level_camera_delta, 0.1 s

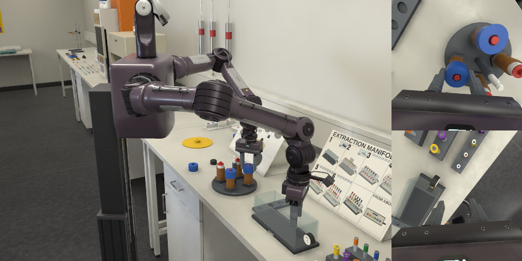R 292 639 1038, 0 100 0, -45 0 -89, 53. L 217 705 1570, 0 100 0, -88 0 48, 46. Base. Camera 810, -1 32 95, 100 2 0

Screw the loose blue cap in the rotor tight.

R500500500 L500500500501524500514 B500500500
